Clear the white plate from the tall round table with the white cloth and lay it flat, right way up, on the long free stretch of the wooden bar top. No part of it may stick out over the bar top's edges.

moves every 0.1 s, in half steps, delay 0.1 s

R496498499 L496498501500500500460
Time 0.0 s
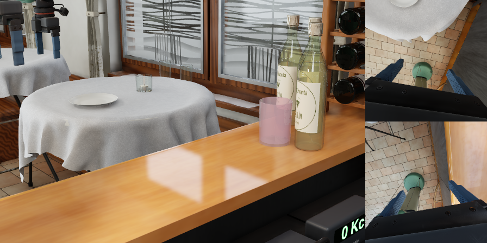C517 R403549528500600500566500424110e380504404 L384572685500600500565500424110e260518712

L494504511499496496460
L494516525499488491460
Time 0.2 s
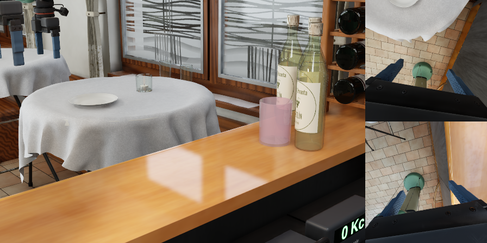C517 R403549528500600500566500424110e380504404 L384572685500600500566500425110e259518712

L493524540500480487500
L490530549499474483460
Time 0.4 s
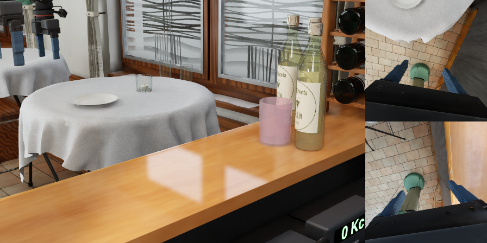C517 R403549528500600500566500424110e380504404 L384575688504600500570497429076e257519713

R496496501 L491532548499472479460
L492532546499470477473
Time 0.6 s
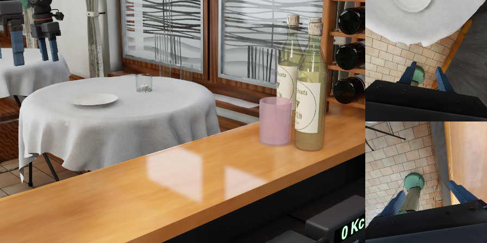C517 R403549528500600500566500424110e380504404 L383578694511599500577492436038e253522715

L493528542499470479500
L492526537499470479500
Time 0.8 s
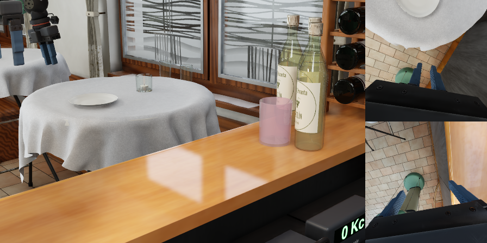C517 R402549528500600500566500424110e380504404 L383582699519598501583484446022e247525717

L492526537499470479500e469524511
L492526537499470479500
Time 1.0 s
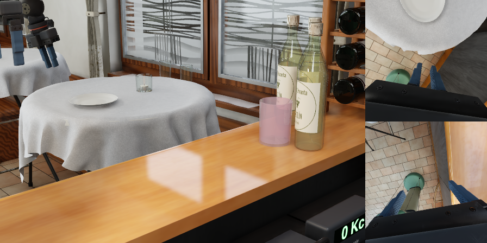C517 R403549528500600500566500424110e380504404 L382585703527596503587477456022e243528719

L492526537499470479500
R494496500 L490528537499470479500
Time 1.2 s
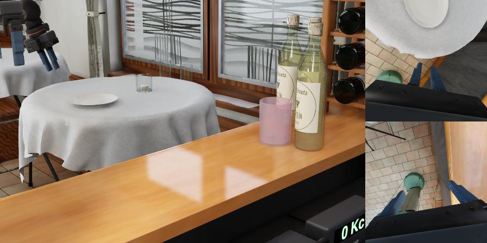C517 R403549528500600500566500424110e380504404 L382589707534594506589470466022e238530720

L491526535499470477500
L491526535501470477500
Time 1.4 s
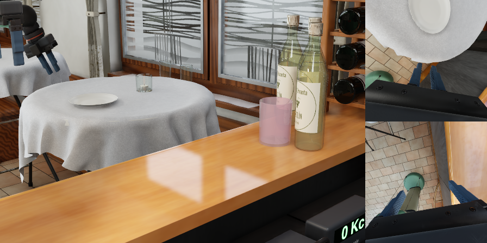C517 R402549528500600500566500424110e380504404 L381592711540591510590463477022e234533721

L493526534499470479500
L494524532499470479500
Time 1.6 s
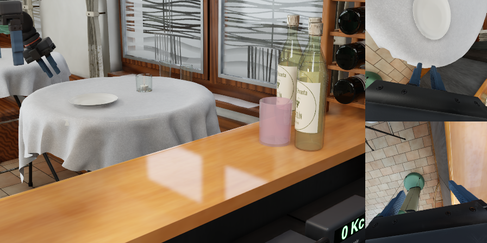C517 R402549528500600500566500424110e380504404 L381595715546587516588455487022e230535722

L494524532499470479500
L493526534499470479500e491524503
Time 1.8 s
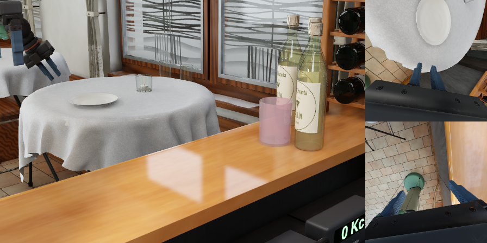C517 R402549528500600500566500424110e380504404 L381598719551583520585448498022e227538723

L493528534500470479500
L493528534501470477500
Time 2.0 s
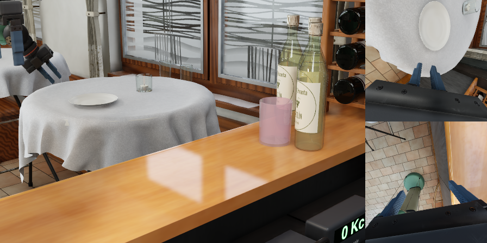C517 R403549528500600500566500424110e380504404 L380601723555579526581441508022e225541723

L494530532499470479500
L494532532499470479500
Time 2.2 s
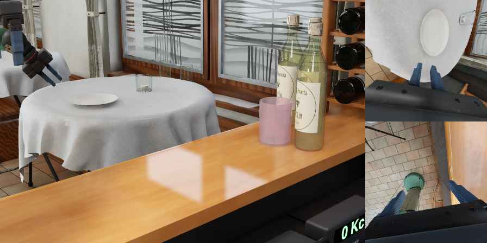C517 R402549528500600500566500424110e380504404 L380605726558575533574435517022e224544724

L498532533499470477500
L500534534499468477500
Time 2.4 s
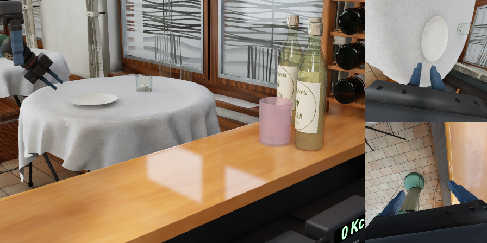C517 R402549528500600500566500424110e380504404 L380609730560570539566430525022e223548724

L502538534500470479500
L504540533500472481500
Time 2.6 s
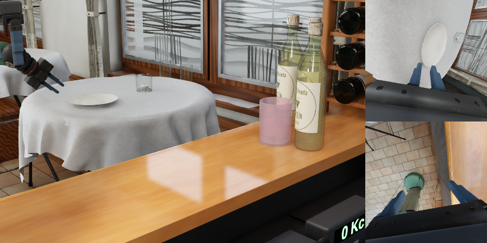C517 R402549528500600500566500424110e380504404 L380613734560565546556424534022e223554724

L506538527499480485500
L508534521501490492500e528526497
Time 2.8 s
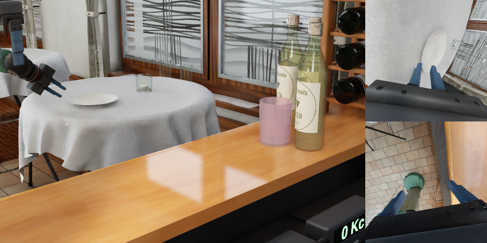C517 R403549528500600500566500424110e380504404 L381618737560562551548421539022e224559724

L506522513501496496500
L501504504501498498500
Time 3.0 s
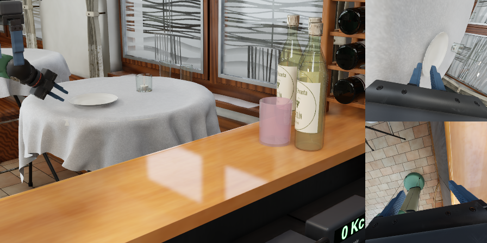C517 R403549528500600500566500424110e380504404 L383622739560560553545420540022e226562723

hold
hold
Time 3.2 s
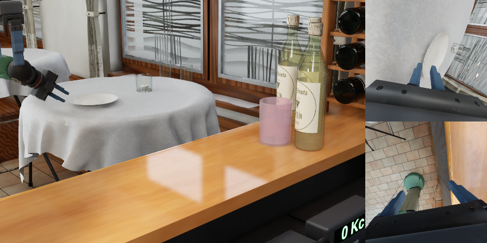C517 R403549528500600500566500424110e380504404 L383622739560560553544420540022e226562723

hold
hold
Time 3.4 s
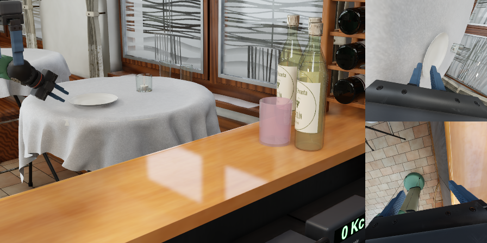C517 R402549528500600500566500424110e380504404 L383622739560560553544420540022e226562723

hold
L496496501
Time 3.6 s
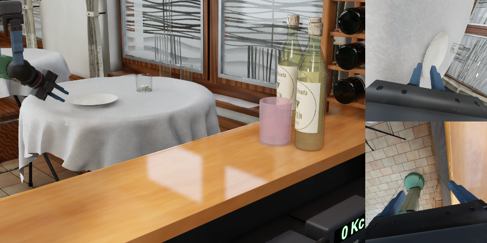C517 R402549528500600500566500424110e380504404 L383622739560560553544420540022e226562723

hold
hold
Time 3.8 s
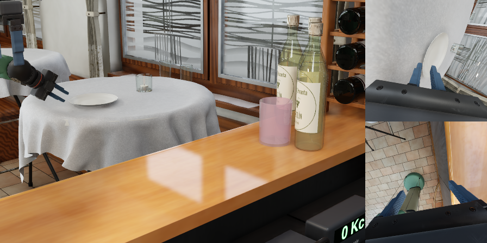C517 R403549528500600500566500424110e380504404 L383622739560560553544420540022e226562723

hold
L501504503
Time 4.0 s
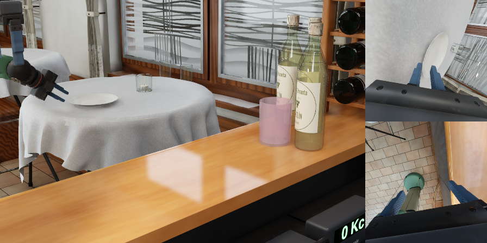C517 R402549528500600500566500424110e380504404 L383622739560560553545420540022e226562723

L508512507
L513518511
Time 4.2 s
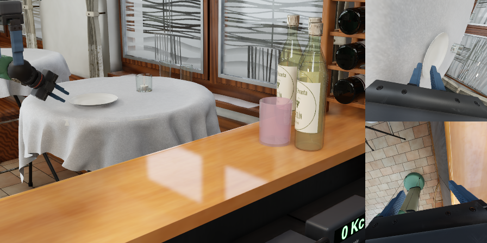C517 R402549528500600500566500424110e380504404 L383623740560560553545420540022e227563723

L516520516
L519520519
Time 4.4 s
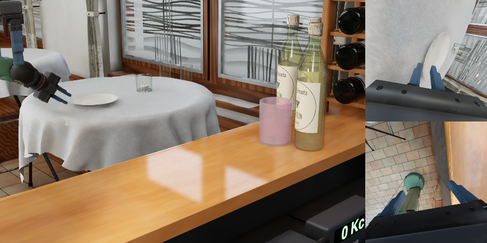C517 R402549528500600500566500424110e380504404 L385625741559560553545420540022e229564723

L521516519
L520512517
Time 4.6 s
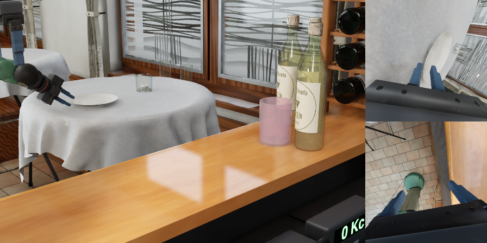C517 R403549528500600500566500424110e380504404 L388628743560560553545420540022e231565723

L516506516
L511502512
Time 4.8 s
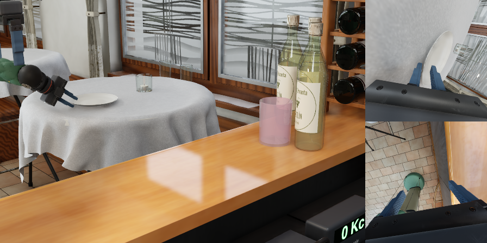C517 R403549528500600500566500424110e380504404 L391629745560560553545420540022e234566722

L507502511
hold
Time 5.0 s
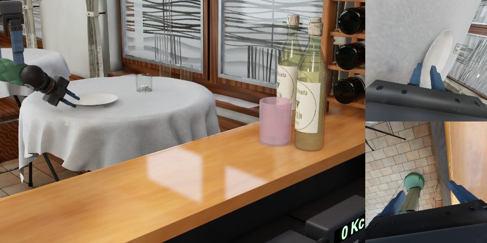C517 R403549528500600500566500424110e380504404 L392630747560560553545420540022e235567722

hold
hold
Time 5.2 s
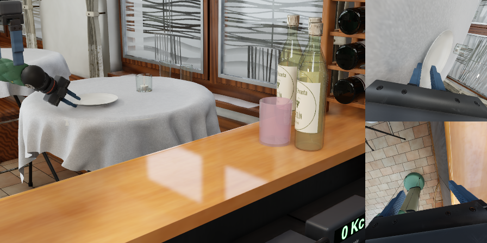C517 R402549528500600500566500424110e380504404 L392630747560560553545420540022e236567722

hold
hold
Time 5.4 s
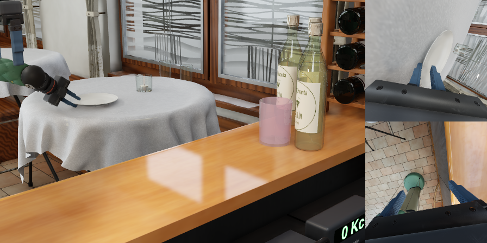C517 R402549528500600500566500424110e380504404 L392630747560560553544420540022e236567722

hold
hold
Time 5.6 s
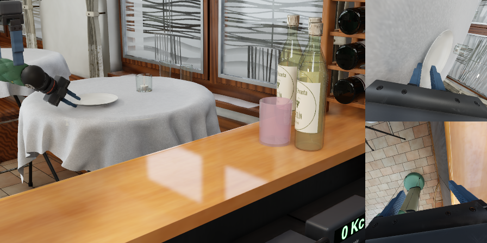C517 R402549528500600500566500424110e380504404 L392630747560560553544420540022e236567722

L497498501500500500478
hold
